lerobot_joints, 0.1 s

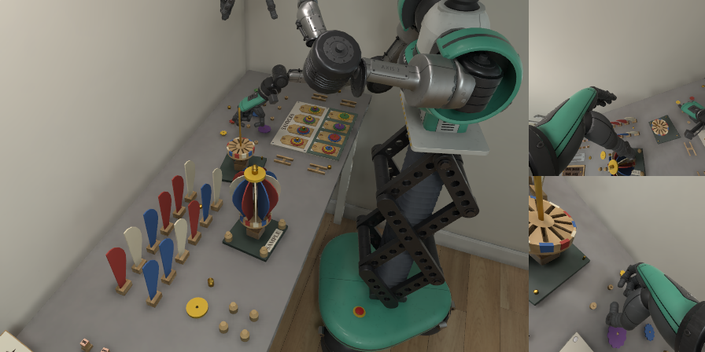R joints 15 14 -13 86 12 -60 9, 536 -199 56, -1 2 -100, 100 7 -1, 18, tips 17 23 106, 17 70 108, 6 44 74, -10 40 66, -21 39 60. L joints 98 14 -61 87 59 -107 61, 499 -15 542, 0 0 -100, -100 0 0, 96, tips 15 12 123, 21 -106 124, 4 -106 125, -13 -107 122, -28 -104 102. Torso joints 373. Base. Camera 343 1046 975, 8 -73 -68, -99 -12 0
{"right_j1.pos": 15.0, "right_j2.pos": 14.0, "right_j3.pos": -13.5, "right_j4.pos": 85.5, "right_j5.pos": 12.1, "right_j6.pos": -59.9, "right_j7.pos": 9.5, "right_grip.pos": 19, "right_thumb_x.pos": 16.9, "right_thumb_y.pos": 23.4, "right_thumb_z.pos": 106.4, "right_index_x.pos": 17.2, "right_index_y.pos": 69.8, "right_index_z.pos": 107.7, "right_middle_x.pos": 6.4, "right_middle_y.pos": 43.5, "right_middle_z.pos": 73.9, "right_ring_x.pos": -10.0, "right_ring_y.pos": 40.2, "right_ring_z.pos": 66.1, "right_little_x.pos": -21.1, "right_little_y.pos": 38.9, "right_little_z.pos": 59.5, "left_j1.pos": 98.4, "left_j2.pos": 13.9, "left_j3.pos": -61.2, "left_j4.pos": 87.2, "left_j5.pos": 58.7, "left_j6.pos": -106.9, "left_j7.pos": 61.1, "left_grip.pos": 100, "left_thumb_x.pos": 15.1, "left_thumb_y.pos": 12.0, "left_thumb_z.pos": 123.1, "left_index_x.pos": 21.1, "left_index_y.pos": -105.7, "left_index_z.pos": 124.2, "left_middle_x.pos": 4.0, "left_middle_y.pos": -106.2, "left_middle_z.pos": 125.3, "left_ring_x.pos": -12.5, "left_ring_y.pos": -106.9, "left_ring_z.pos": 121.6, "left_little_x.pos": -28.1, "left_little_y.pos": -104.4, "left_little_z.pos": 102.2, "t1.pos": 372.9, "forward.pos": 0.0, "left.pos": 0.0, "turn_left.pos": 0.0}

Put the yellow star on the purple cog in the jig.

{"right_j1.pos": 26.0, "right_j2.pos": 12.1, "right_j3.pos": -15.5, "right_j4.pos": 70.3, "right_j5.pos": 11.9, "right_j6.pos": -55.4, "right_j7.pos": 10.0, "right_grip.pos": 19, "right_thumb_x.pos": 16.9, "right_thumb_y.pos": 23.2, "right_thumb_z.pos": 106.4, "right_index_x.pos": 16.8, "right_index_y.pos": 70.1, "right_index_z.pos": 107.6, "right_middle_x.pos": 6.5, "right_middle_y.pos": 43.6, "right_middle_z.pos": 73.6, "right_ring_x.pos": -10.1, "right_ring_y.pos": 40.1, "right_ring_z.pos": 66.3, "right_little_x.pos": -21.5, "right_little_y.pos": 38.8, "right_little_z.pos": 59.4, "left_j1.pos": 98.5, "left_j2.pos": 13.9, "left_j3.pos": -61.2, "left_j4.pos": 87.1, "left_j5.pos": 58.7, "left_j6.pos": -106.9, "left_j7.pos": 61.0, "left_grip.pos": 100, "left_thumb_x.pos": 15.1, "left_thumb_y.pos": 12.0, "left_thumb_z.pos": 123.1, "left_index_x.pos": 21.1, "left_index_y.pos": -105.7, "left_index_z.pos": 124.2, "left_middle_x.pos": 4.0, "left_middle_y.pos": -106.2, "left_middle_z.pos": 125.3, "left_ring_x.pos": -12.5, "left_ring_y.pos": -106.9, "left_ring_z.pos": 121.6, "left_little_x.pos": -28.1, "left_little_y.pos": -104.4, "left_little_z.pos": 102.2, "t1.pos": 372.2, "forward.pos": 0.0, "left.pos": -0.1, "turn_left.pos": 0.0}
